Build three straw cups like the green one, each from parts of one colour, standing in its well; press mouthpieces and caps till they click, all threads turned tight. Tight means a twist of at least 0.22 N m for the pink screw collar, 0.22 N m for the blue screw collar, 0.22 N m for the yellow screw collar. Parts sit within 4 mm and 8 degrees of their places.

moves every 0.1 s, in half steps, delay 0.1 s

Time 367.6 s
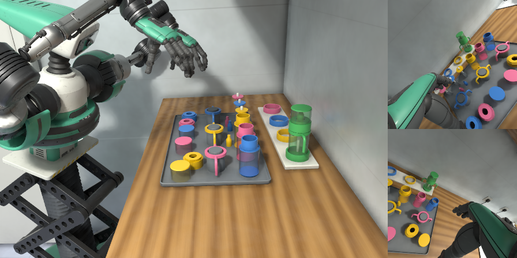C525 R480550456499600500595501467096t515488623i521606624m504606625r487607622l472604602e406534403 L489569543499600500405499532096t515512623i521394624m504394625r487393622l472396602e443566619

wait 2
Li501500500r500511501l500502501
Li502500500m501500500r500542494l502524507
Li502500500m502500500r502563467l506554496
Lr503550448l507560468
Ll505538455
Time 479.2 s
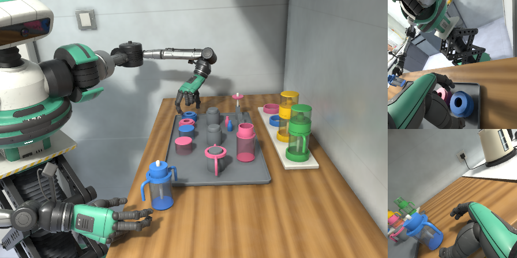C525 R457618405561534571576500435074t515502624i524591625m506592625r490540566l479539560e327590373 L487615559500600500581500559069t515496625i524412626m507412626r490459566l478461560e430563590

L500536500t500498500i500502500m500503500
L500522500t500492500i500507500m500509500
L500508500500502500500t500489500i500511500m500512500
L500500500t500489500i500510500m500505500
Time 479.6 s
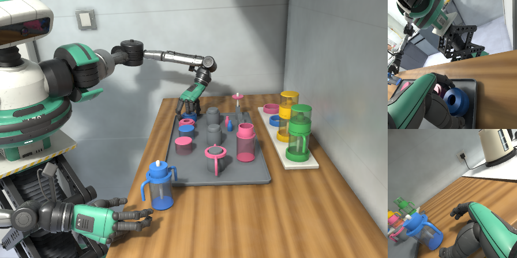C525 R457618405561534571576500435074t515502624i524591625m506592625r490540566l479539560e327590373 L487623559500600500581500559063t515493625i524414626m506415626r490459566l478461560e431561590

Lt501500500i500499500
Lt501492499i499501499m500504498r500500499l501500499
Lt501484498i499506499m500508497r500500497l501500497
Lt501479497i499510499m500510497
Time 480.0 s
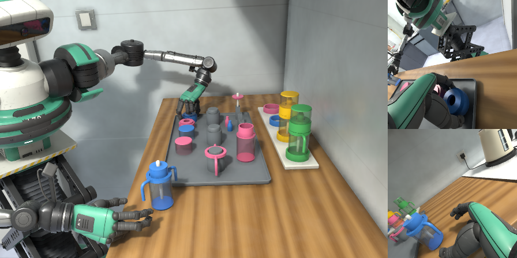C525 R457618405561534571576500435074t515502624i524591625m506592625r490540566l479539560e327590373 L487623559500600500581500558057t515491625i524418626m506419626r490459565l479461560e431561590

L500494500r500500497l500500497
L499468496t501479497i499511499m500512498r500500497l500500498
L499440490500496500500l500500498
L496432470500474500500t500479497r500500497l501499498
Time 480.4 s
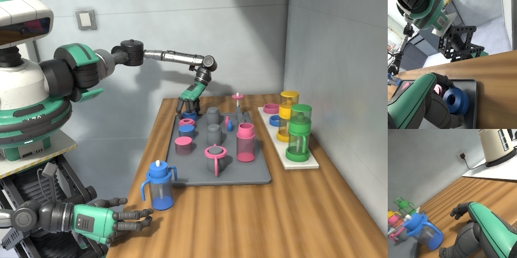C525 R458618405561534571576500435074t515502624i524591625m506592625r490540566l479539560e327590373 L487620558500600500581500558055t515489624i524419625m507419625r490460562l479460556e431561590

L497440446500450500500
L496458423500430500500r500499497l500499498
L495472407498418501500
L495478399498412501500l500500498e456502514
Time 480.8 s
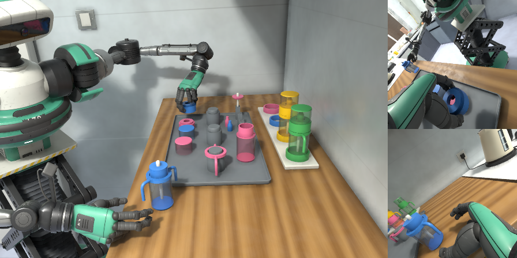C525 R457618405561534571576500435074t515502624i524591625m506592625r490540566l479539560e327590373 L486608548500600501558499581054t515489624i524419625m507420625r491459559l479459553e426560592

L494480397497412499500r499499498l500499498
L493480395497412499500
L492480397497412499500
L492482404497418499500
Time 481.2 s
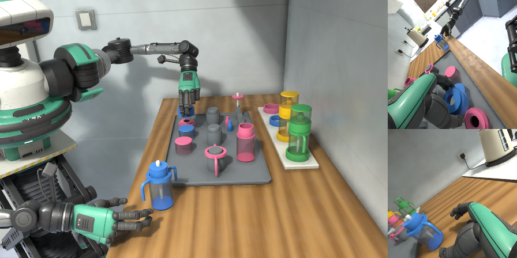C525 R457618405561534571576500435074t515502624i524591625m506592625r490540566l479539560e327590373 L485604526500600501497499600054t515489624i524419625m507420625r490458556l478458551e418559594

L493484412497424499500
L494486416497430499500
L493486418497434499500
L491486421497436499500
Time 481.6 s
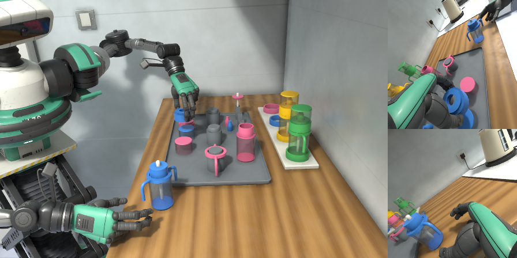C525 R457618405561534571576500435074t515502624i524591625m506592625r490540566l479539560e327590373 L484600507499600501443499582054t515489624i524419625m507420625r490458556l478458551e419550593

L491486419497432499500
L493486418498430501500
L494486418498430501500
L494486422498430501500
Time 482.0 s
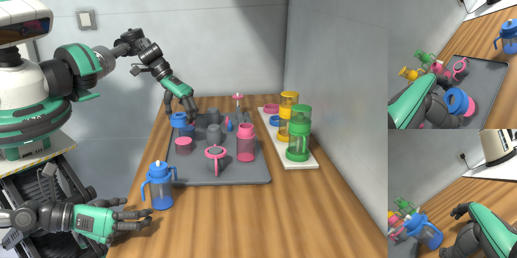C525 R457618405561534571576500435074t515502624i524591625m506592625r490540566l479539560e327590373 L482597490499600501411499546054t515489624i524419625m507420625r490458556l478458551e440551584

L492486425498432501500e628588356
L492488435500444500500e591556359
L490490451502460499500e555514398
L490494463503470501500e532470431
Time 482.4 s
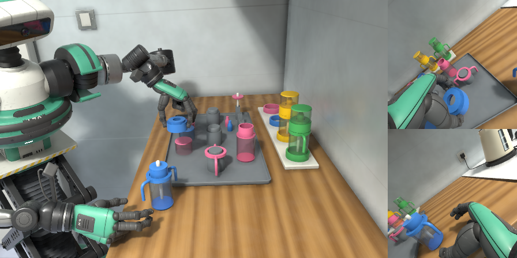C525 R458618405561534571576500435074t515502624i524591625m506592625r490540566l479539560e327590373 L481594474500600499400500500054t515489624i524419625m507420625r490458556l478458551e466568557

L495494470503474501500e521442447
L497494472502474499500e514434453
L496494470500474500500e509438451
L493494466500472500500e506436448
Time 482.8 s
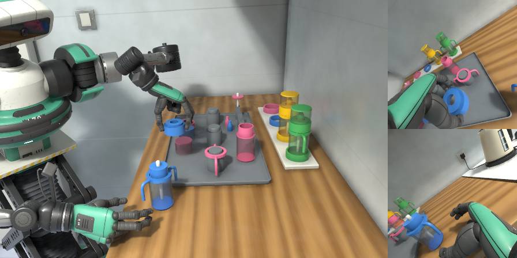C525 R457618405561534571576500435074t515502624i524591625m506592625r490540566l479539560e327590373 L480593467500600500402500478054t515489624i524419625m507420625r490458556l478458551e471558544

Re502498499 L490490442501452502500e501414405
L485482414501428502500e486394359
L482480399500414500500e467404338
L481480397500410500500e450428344
